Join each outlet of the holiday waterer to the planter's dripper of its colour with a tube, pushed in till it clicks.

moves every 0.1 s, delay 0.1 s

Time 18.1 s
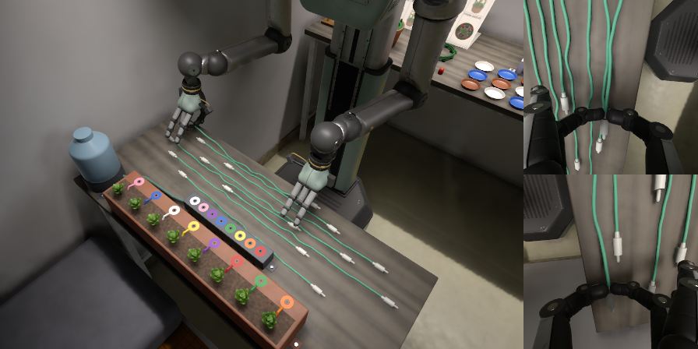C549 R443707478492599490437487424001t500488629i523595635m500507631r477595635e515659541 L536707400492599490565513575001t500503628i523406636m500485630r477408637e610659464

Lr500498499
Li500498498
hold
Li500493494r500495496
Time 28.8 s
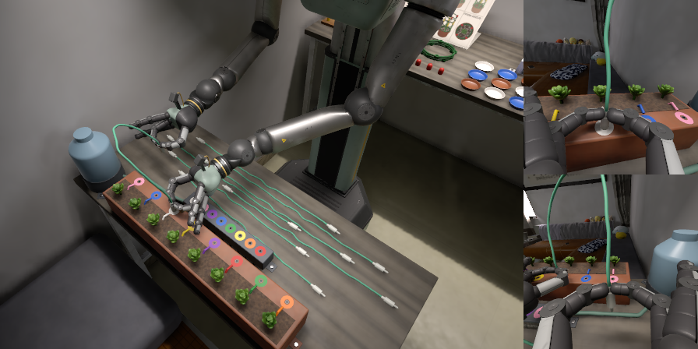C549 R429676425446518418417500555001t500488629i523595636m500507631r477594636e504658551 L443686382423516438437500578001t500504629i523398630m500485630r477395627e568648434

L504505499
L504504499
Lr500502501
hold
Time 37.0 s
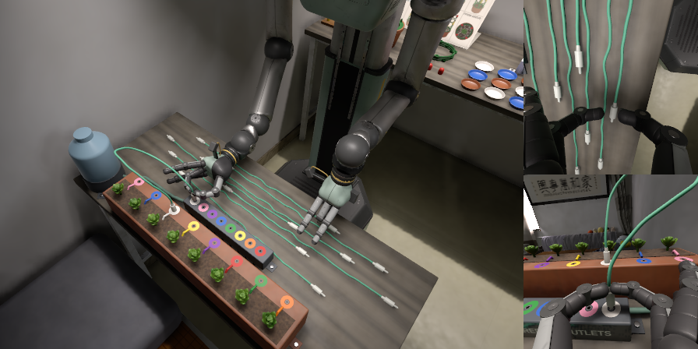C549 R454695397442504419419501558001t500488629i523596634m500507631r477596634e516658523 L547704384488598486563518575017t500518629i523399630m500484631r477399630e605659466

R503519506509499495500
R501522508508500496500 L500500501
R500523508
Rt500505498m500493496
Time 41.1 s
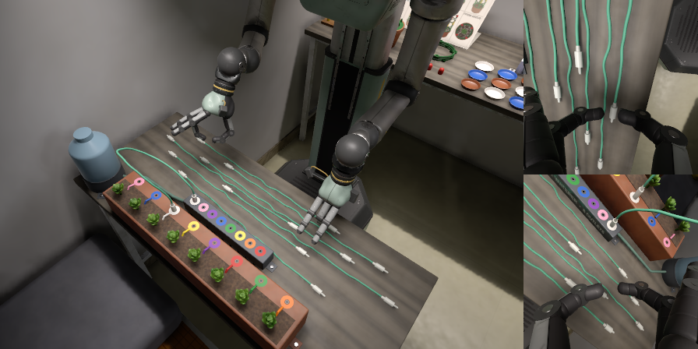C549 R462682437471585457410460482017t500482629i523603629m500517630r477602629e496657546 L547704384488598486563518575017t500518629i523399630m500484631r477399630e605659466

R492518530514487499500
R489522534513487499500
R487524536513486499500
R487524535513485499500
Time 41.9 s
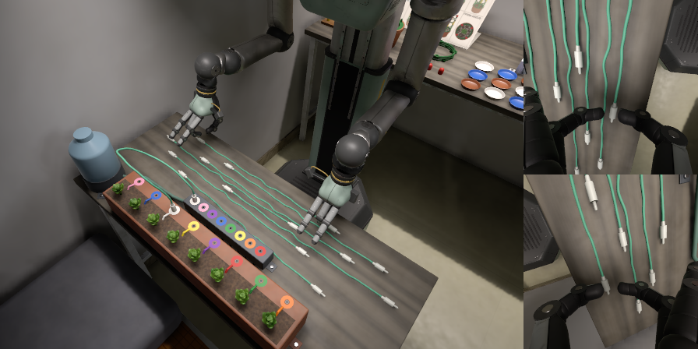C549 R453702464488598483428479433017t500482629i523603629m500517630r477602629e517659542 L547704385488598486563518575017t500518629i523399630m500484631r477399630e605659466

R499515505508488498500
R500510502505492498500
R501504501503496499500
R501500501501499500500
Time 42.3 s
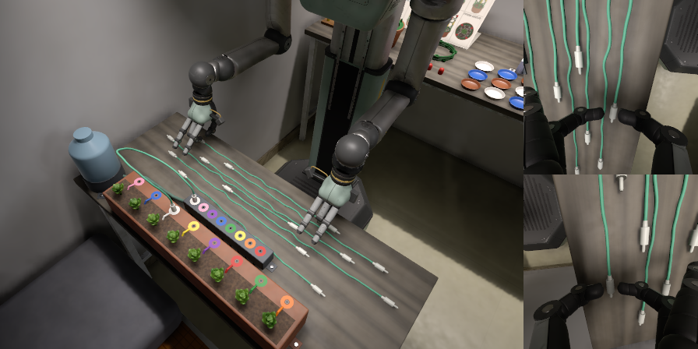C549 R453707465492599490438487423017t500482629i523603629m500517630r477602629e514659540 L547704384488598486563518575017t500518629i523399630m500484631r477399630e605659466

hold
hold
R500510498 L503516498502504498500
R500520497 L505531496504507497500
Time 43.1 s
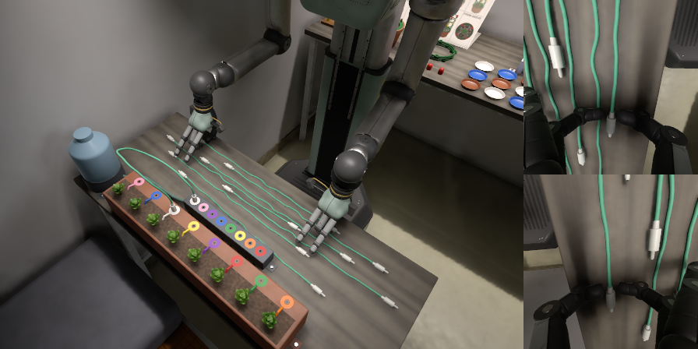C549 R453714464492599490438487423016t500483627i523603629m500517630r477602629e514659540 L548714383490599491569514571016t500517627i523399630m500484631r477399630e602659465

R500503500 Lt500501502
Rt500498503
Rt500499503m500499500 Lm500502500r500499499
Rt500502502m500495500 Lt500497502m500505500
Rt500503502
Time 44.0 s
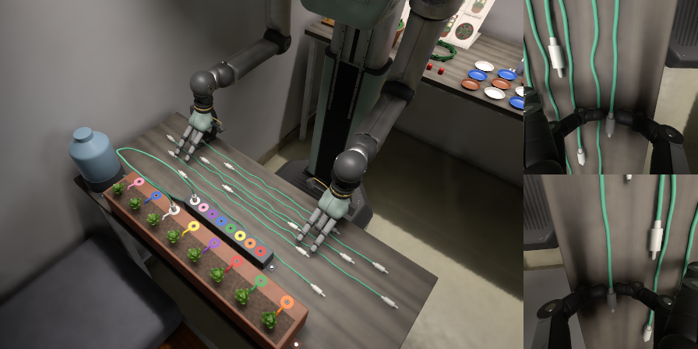C549 R453714464492599491438488423006t500487627i523603629m500510630r477602629e514659540 L548714383490599490569514571012t500513628i523399630m500484630r477400631e602659465

Rt500500502m500501500 Lt500498501
Rt500505498i500498501m500488493r500498502
Rt500512493i500496504m500477483r500494505 Lt500498502m500499501
Rt500518488i500494505m500470474
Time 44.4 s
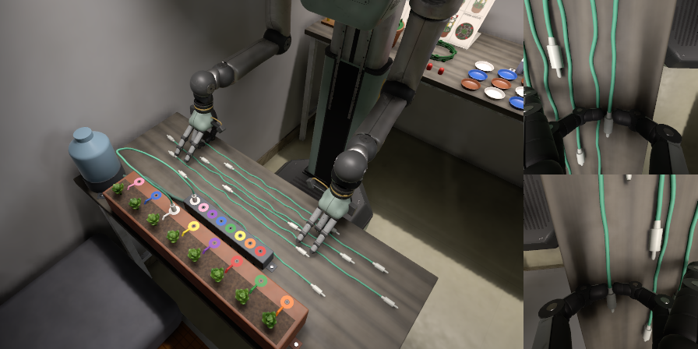C549 R453714464492599490438488423002t500488627i523601630m500508630r477602630e514659540 L548714383490599491569514571010t500511628i523399630m500483630r477400632e602659465

Ri500494505r500494505 Lt500498501
Ri500494505m500472476r500494505 Lt500498501
Ri500494505r500493505 Lt500498501
Ri500493505r500493505
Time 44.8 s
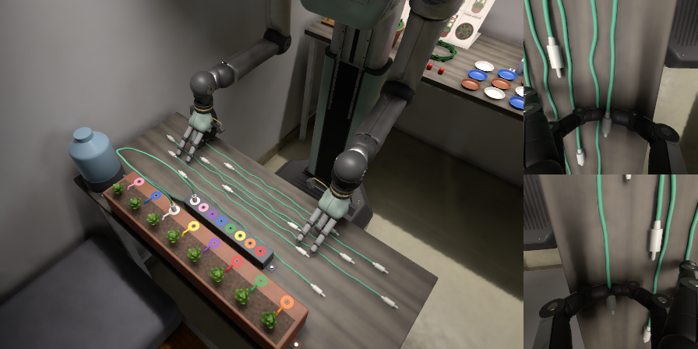C549 R453714464492599490438487423000t500490626i523596635m500506629r477596635e514659540 L548714383490599491569514571008t500509628i523399630m500483630r477400632e602659465

Rr500493504 Lt500498501
Rt500517490r500493504 Lt500498501
Ri500497502r500494504
Ri500497502m500471476r500494503 Lt500498501
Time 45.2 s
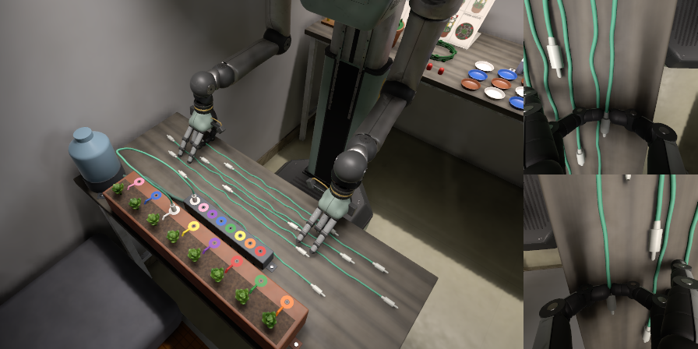C549 R453714464492599490438487423000t500490626i523589640m500507629r477587641e514659540 L548714383490599491569514571006t500507628i523399630m500483629r477400632e602659465

Lt500498501
Rt500517489m500471475r500497501 Lt500499499i500499499m500505498r500498498
Rr500496502 Lt500492494i500502502m500518491r500501500
Rr500495503 Lt500486488i500505504m500528482r500504503
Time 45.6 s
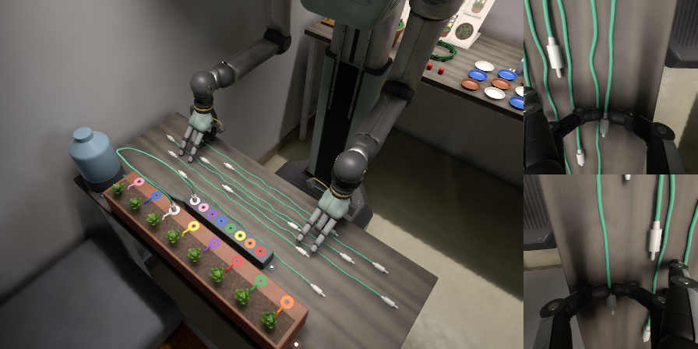C549 R453714464492599490438487423000t500490626i523587641m500507630r477584642e514659540 L548714383490599490569514571004t500505627i523399631m500484629r477400632e602659465

Lt500484487i500507506m500528480r500506504
Li500507506m500527481r500505504
Rr500497501 Lt500487490i500506505m500524485
Lt500489492m500521488
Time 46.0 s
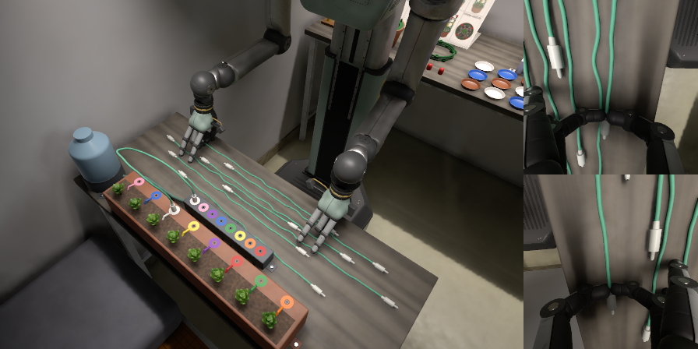C549 R453714464491599490438487423000t500490626i523586642m500507630r477583643e514659540 L548714383490599490569514571000t500504626i523406636m500486628r477410639e602659465

Lt500491494i500502501m500518490
Rr500495502 Lt500493496i500499499m500515493r500498499
R501499501 L501499502500500499500t500495497m500512495r500498498
R501495501 L500495502t500497498i500501500m500508497r500497497
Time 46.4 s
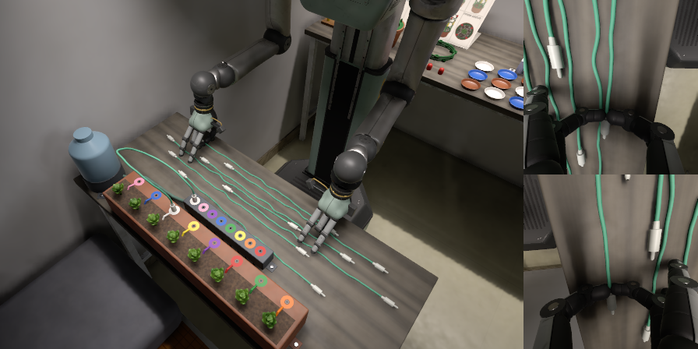C549 R453714464491599490438487423000t500490626i523586642m500507630r477582643e514659540 L548714383491599490569514571000t500504627i523408638m500486629r477409639e602659465

R502489500 L499489502t500499500i500500499m500505499r500495496
R503484499t500515491m500473479r500495502 L498484503t500498499r500493495
R504484498t500512494i500497501m500478484r500494503 L498484504t500499500i500498498m500503499
R504487498t500509496m500482489r500494503 L499487504t500498499i500496498r500493495
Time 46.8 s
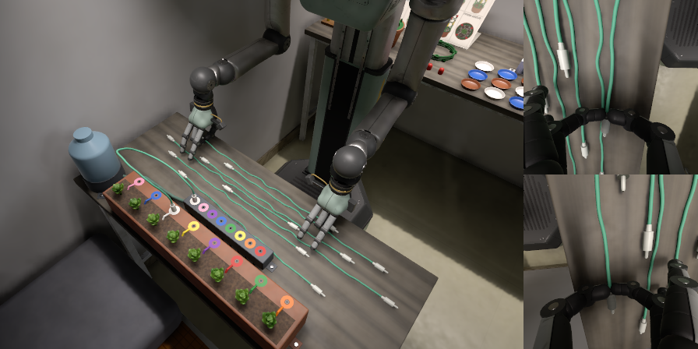C549 R454709463492599490438487423000t500490627i523585642m500507631r477577645e514659540 L547709384491599490569513571001t500505628i523408637m500486630r477406636e603659464

Rt500508496i500498501m500483489r500498501 L499493502i500496498
R501498500i500497502r500501500
Li500499499r500497498
Rt500509495i500498501r500503499
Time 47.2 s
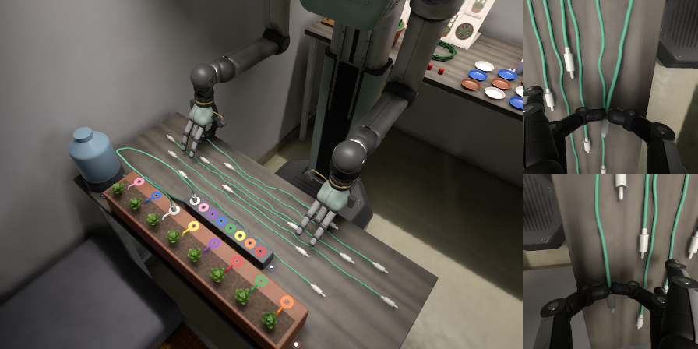C549 R455707463492599490438487423000t500490628i523582644m500507632r477575646e513659540 L547707384491599490569513571001t500505628i523404635m500486630r477403634e603659464

Ri500501499 Li500499499
hold
Ri500501499 Li500492493r500495495
Ri500499500
hold
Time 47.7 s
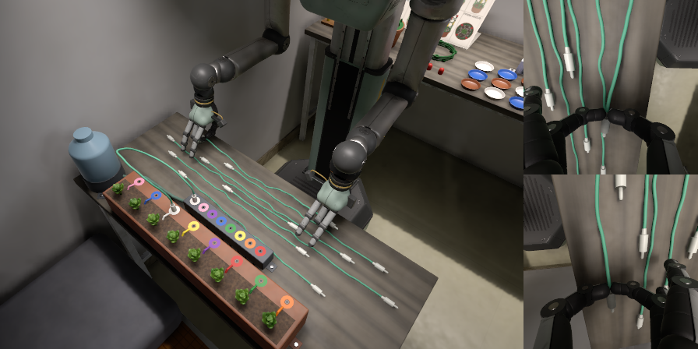C549 R455707463492599490438487423000t500490628i523582643m500507632r477577646e513659540 L547707384491599490569513571001t500505628i523403633m500486630r477401632e603659464

Ri500497501
Ri500497501
hold
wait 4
R499495499497502502500 L499494500498499502500
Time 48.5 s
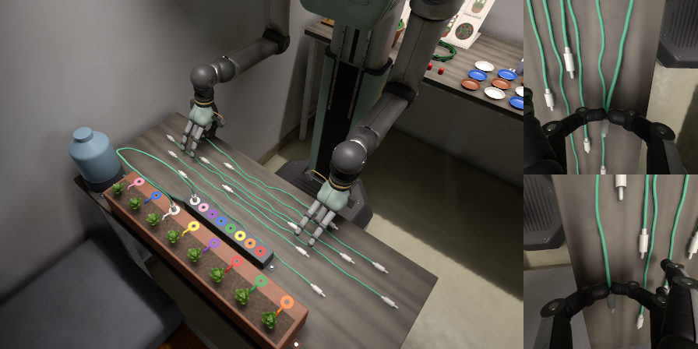C549 R455707463492599490438487423000t500490628i523578645m500507632r477577646e513659540 L547707384491599491569513571001t500505628i523397628m500486630r477397628e603659464

R498489497493504504500 L497488500496497503500
R498482496489505507500 L496480500493495505500
R497477494486507509500 L494474499490494506500
R496476493485507510500 L493472499489493507500
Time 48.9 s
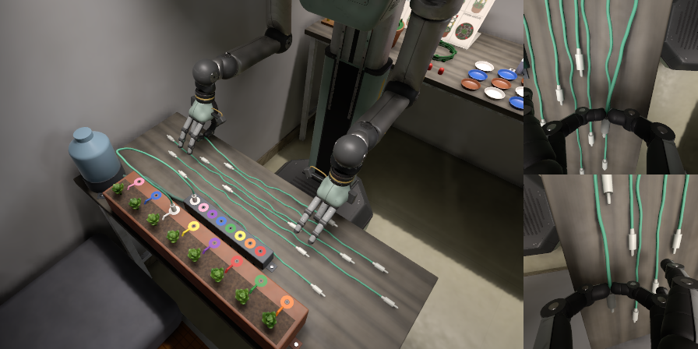C549 R453702461484596479434474429000t500490628i523578645m500507632r477577646e517659545 L545701384486597482564522573001t500505628i523397628m500486630r477397628e608659466

R496477493485507510500 L493473498489493507500
R496477492485508510500 L492473497489494507500
R496476492485508510500 L492473497490494507500
R496476493486508509500 L491474499491493509500
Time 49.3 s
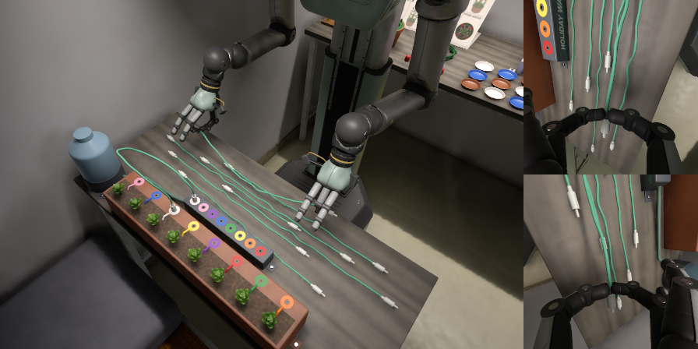C549 R451692457467586462433450446000t500490628i523578645m500507632r477577646e516657556 L542689382480591465554541574001t500505628i523397628m500486630r477397628e622657458

R495477495486508507500 L489476500493492511500
R496478498487508506500 L488479501495491514500
R496478499488509505500e494497510 L487481501496490516500
R496478500489509504500 L487483502497490516500
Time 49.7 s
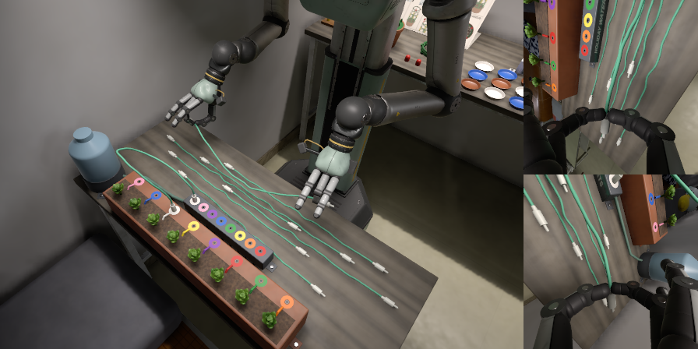C549 R448681454453573451433434466000t500490628i523578645m500507632r477577646e512655563 L537679381470583453535556575001t500505628i523397628m500486630r477397628e631654451

R496478500489508504500 L486483501497491516500
R495479500490508504500 L486483501497490517500
R495479500489509504500 L486482501497490517500
R496478500489509504500 L486483501497491516500
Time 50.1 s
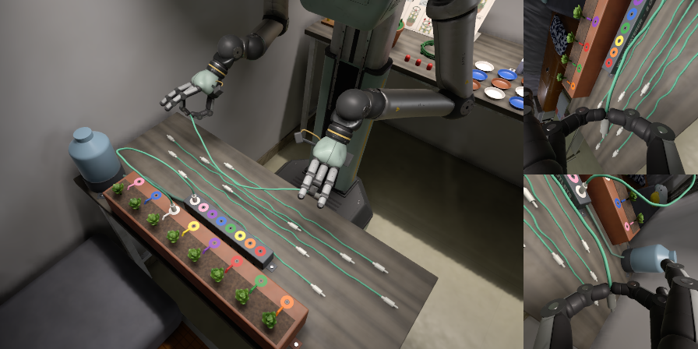C549 R446672454442562447434426486000t500490628i523578645m500507632r477577646e515655562 L530672381459571443508565576001t500505628i523397628m500486630r477397628e635651442

R496478500489509504500 L486483502497490517500
R495479500488509503500 L487483502497490517500
R495482500487509502500 L487484503497491517500
R497487499486507500500e502499504 L489488506496493517500
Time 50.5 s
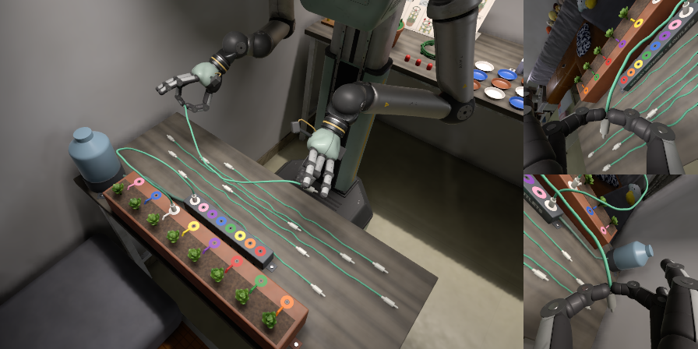C549 R443663454432550445437423508000t500490628i523578645m500507632r477577646e521655559 L524665381451557434481567572001t500505628i523397628m500486630r477397628e630653444

R498491498484506498500e497497510 L490491509496494518500
R498494498482506497500 L491492511496495518500
R497495498481506496500 L491492512495495518500
R497495498482505496500 L491493511495495518500
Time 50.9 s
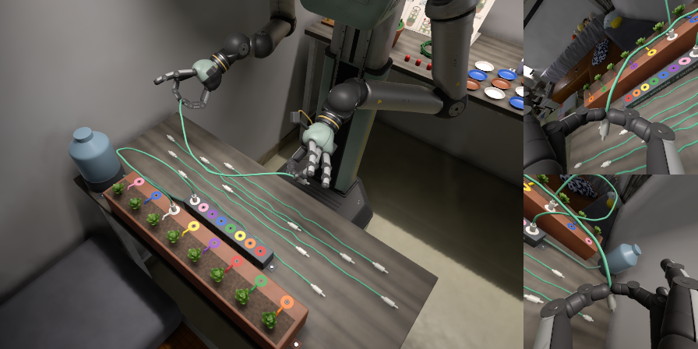C549 R442659452429539442437429530000t500490628i523578645m500507632r477577646e520654562 L520661384445542427460563566001t500505628i523397628m500486630r477397628e631654450

R498495498482505496500 L490493511495495519500
R498496497481505496500 L490493511495495519500e495503511
R497496496481505496500 L490493510496496518500
R492498490483504496500 L484495507500499517500
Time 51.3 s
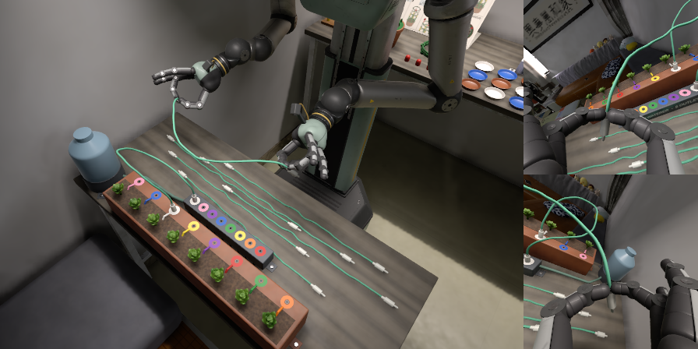C549 R441657451426526439436447555000t500490628i523578645m500507632r477577646e521654565 L515657389443518420437552557001t500505628i523397628m500486630r477397628e629655457

R486500483485504496500 L477499504504502516500
R480502476486504496500 L470501501508505515500
R477504472487503496500 L466503499510508514500
R477504471488502496500 L465504499511509514500
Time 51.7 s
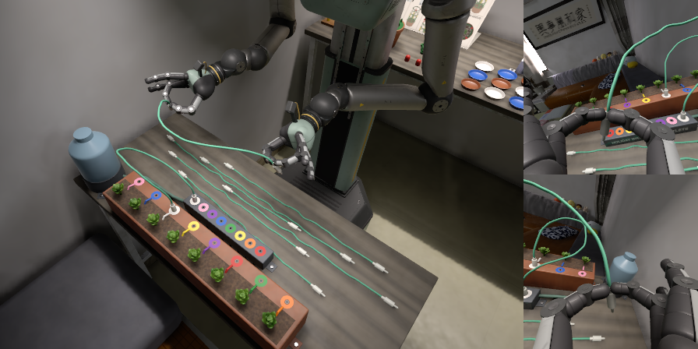C549 R434657442423517438437464569000t500490628i523578645m500507632r477577646e518657554 L504657390436510423429532563001t500505628i523397628m500486630r477397628e622657455

R477505471488502496500 L465506500510509513500
R479507468489500496500t500510495m500481487 L463513502508507510500
R481509465490498495500 L461521503506505508500
R481511462490496495500t500512493m500478484e478501470 L457528504504505507500
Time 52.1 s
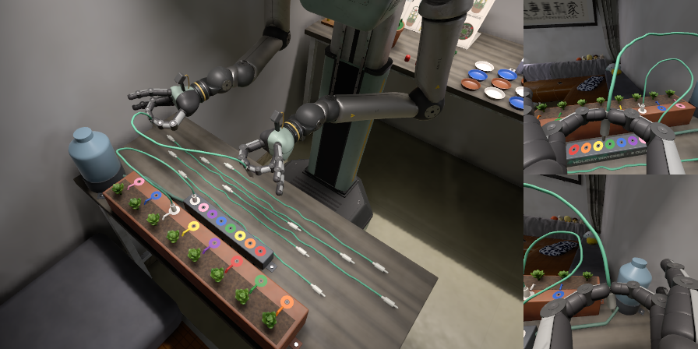C549 R424660428423512437436481574000t500490628i523578645m500507632r477577646e511659540 L487662390427508432433510573001t500505628i523397628m500486630r477397628e612658452

R483513460490495496500t500514491m500476480e476499470 L456532505503505506500
R485515462491495497500t500516489m500473477 L457534505502504505500
R487517465492495497500t500518487m500471474 L459535505502503504500
R492524474495496497500t500519486m500469471 L467535505
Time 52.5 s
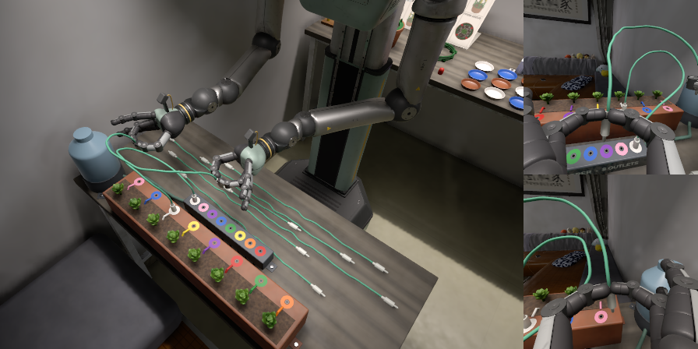C549 R417667411428506431430496572000t500490628i523578645m500506631r477577646e502658527 L468676392422504437437501578001t500505628i523397628m500486629r477397628e594658452

R497529486498498499500 L479533504501501501500e468496500
R501523494499499500500i500499501m500471474 L489525503
R502513498t500516489i500497502m500475479r500498501 L498515501
R501505500t500512492i500494502m500479485r500496501 L501506501
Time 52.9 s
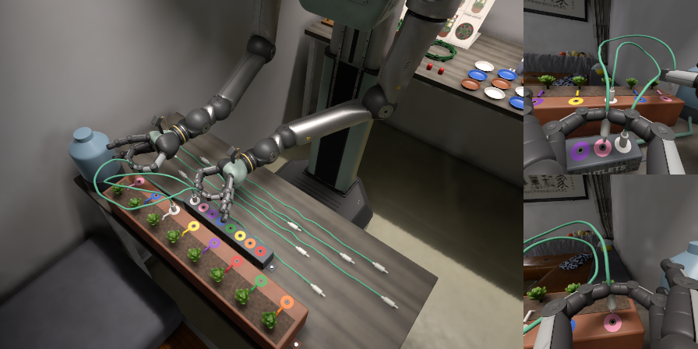C549 R415677405430505428428500570000t500490629i523578645m500506631r477577646e501658522 L459689393422503438438500578001t500505628i523397628m500486630r477397628e585657452

R501501501t500510494i500496501m500483489r500497501 L502502500500500499500
Ri500499500r500499500
Ri500503499m500483488r500502499 L501499500
hold
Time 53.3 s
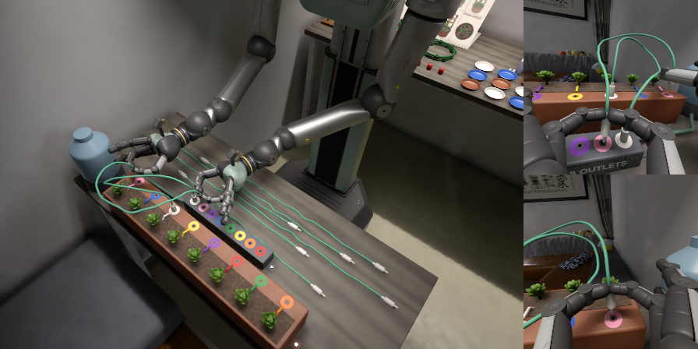C549 R415678405431505428428500570000t500489629i523574647m500506632r477574647e501658522 L460690393422503438438500579001t500505628i523397628m500486630r477397628e585657452

Ri500503499r500503499
R501499500 L501499500
hold
hold
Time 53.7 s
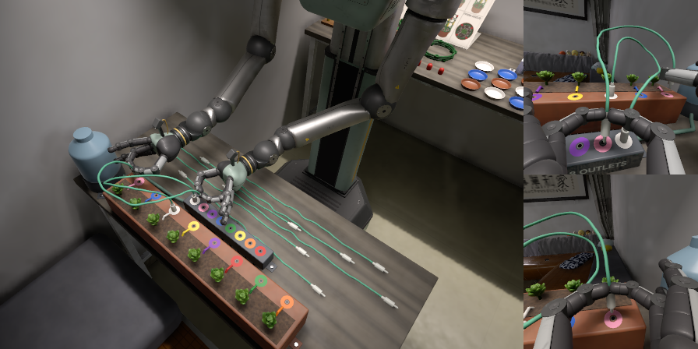C549 R415678405431505428428500570000t500489629i523577646m500506632r477577645e501658522 L459690393422503438438500579001t500505628i523397628m500486630r477397628e584657452

hold
hold
hold
R501503501500501499500 L500502498
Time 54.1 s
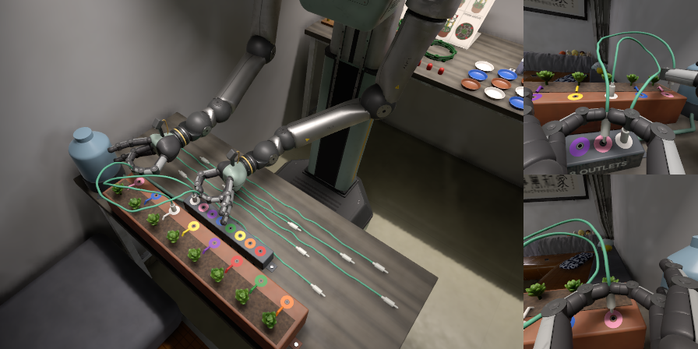C549 R415678404431505428428500570000t500489629i523577646m500506632r477577645e501658522 L459690393422503438438500579001t500505628i523397628m500486630r477397628e585657452

R501508501500502499500 L498506496
R500509500 L497507496499500500500
R500506499 L497507497499500499500
R499504499 L498506498
